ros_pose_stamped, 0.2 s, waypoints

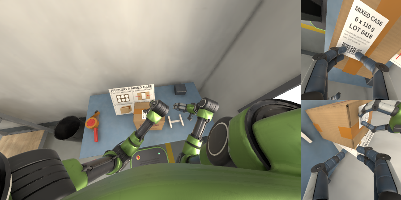R 396 -264 319, 47 69 -55, 15 55 82, 28, tips 0 -23 145, 12 22 147, -12 22 147. L 395 -100 285, -1 -2 -100, 98 18 -1, 23, tips 0 19 145, 12 -19 146, -12 -24 147. Base. Camera 98 -15 998, 51 -9 -86, -17 -99 0
right_pose: {position: {x: 0.3962, y: -0.2639, z: 0.3194}, orientation: {x: 0.178, y: 0.862, z: 0.438, w: 0.181}}
right_gripper: {position: 0.0279}
right_thumb: {thumb_x: 0.0000, thumb_y: -0.0230, thumb_z: 0.1454}
right_index: {index_x: 0.0115, index_y: 0.0219, index_z: 0.1469}
right_middle: {middle_x: -0.0115, middle_y: 0.0220, middle_z: 0.1466}
left_pose: {position: {x: 0.3950, y: -0.0996, z: 0.2846}, orientation: {x: 0.638, y: 0.770, z: -0.010, w: 0.004}}
left_gripper: {position: 0.0230}
left_thumb: {thumb_x: 0.0000, thumb_y: 0.0189, thumb_z: 0.1450}
left_index: {index_x: 0.0115, index_y: -0.0187, index_z: 0.1463}
left_middle: {middle_x: -0.0115, middle_y: -0.0238, middle_z: 0.1472}
base: {forward: 0.0000, left: 0.0000, turn_left: 0.000}

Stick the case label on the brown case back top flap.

right_pose: {position: {x: 0.3967, y: -0.2635, z: 0.3191}, orientation: {x: 0.173, y: 0.864, z: 0.437, w: 0.179}}
right_gripper: {position: 0.0277}
right_thumb: {thumb_x: 0.0000, thumb_y: -0.0233, thumb_z: 0.1452}
right_index: {index_x: 0.0115, index_y: 0.0217, index_z: 0.1469}
right_middle: {middle_x: -0.0115, middle_y: 0.0216, middle_z: 0.1465}
left_pose: {position: {x: 0.3956, y: -0.0762, z: 0.2810}, orientation: {x: 0.644, y: 0.765, z: -0.006, w: 0.005}}
left_gripper: {position: 0.0223}
left_thumb: {thumb_x: 0.0000, thumb_y: 0.0196, thumb_z: 0.1447}
left_index: {index_x: 0.0115, index_y: -0.0191, index_z: 0.1460}
left_middle: {middle_x: -0.0115, middle_y: -0.0198, middle_z: 0.1462}
base: {forward: 0.0001, left: -0.0004, turn_left: 0.000}
